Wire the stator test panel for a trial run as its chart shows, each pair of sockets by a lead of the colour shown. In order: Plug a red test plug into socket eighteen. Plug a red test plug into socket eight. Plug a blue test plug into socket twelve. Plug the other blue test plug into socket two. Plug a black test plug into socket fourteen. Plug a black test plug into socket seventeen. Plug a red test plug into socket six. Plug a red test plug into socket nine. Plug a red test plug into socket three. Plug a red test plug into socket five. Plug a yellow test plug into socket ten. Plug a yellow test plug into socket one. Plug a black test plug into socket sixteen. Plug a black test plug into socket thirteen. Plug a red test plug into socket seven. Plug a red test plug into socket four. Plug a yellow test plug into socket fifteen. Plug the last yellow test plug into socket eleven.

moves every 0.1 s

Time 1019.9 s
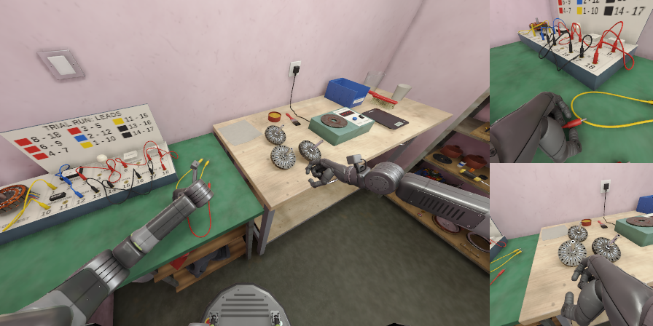C546 R554623342433574502503500600012t517528606i518566608m506543574r490540566l478539560e630571253 L437657348505585552599490506011t517472606i518434608m506457574r490460566l479461560e408624267 E500545

L500506500501500500500t500495500i500505500
Li500505500
L500502499i500505500
L500503499i500505500
L500504499t500499500i500505500
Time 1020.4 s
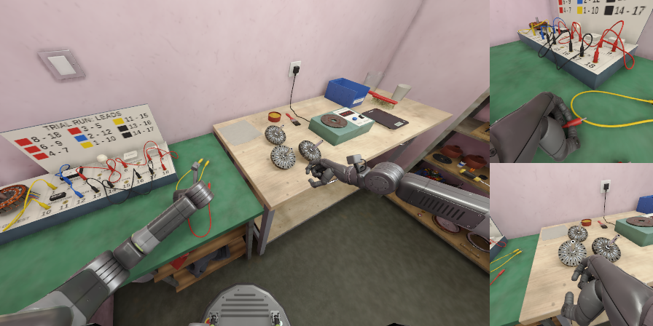C546 R554623342433574502503500600012t517528606i518566608m506543574r490540566l478539560e630571254 L437657348505585553599490506002t517467606i518442608m506457574r490460566l479461560e408625267 E500545

Lt500498500i500505500
Lt500501500i500501500
Lt501498498i501502498m500500499r500500499l500500499
Lt501494496i501505497m500500497r500500497l500500497
Lt501491495i501507496l501500497
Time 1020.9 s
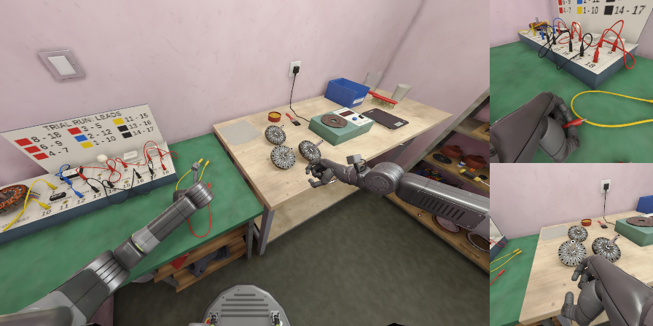C546 R554623342433574502503500600012t517528606i518566608m506543574r490540566l478539560e630571254 L437658348505585552599490506000t518465605i519443607m506457572r490460565l479461558e408625267 E500545

Lm500500497r500500497
L500502500t501492497i502509496m500500497r500500497l501499497
L499497501m500500497r500500497
L498492502499502499500m500500497r500500497l500500498
L495485504495507500500i500508496m500500497r500500497l500500498
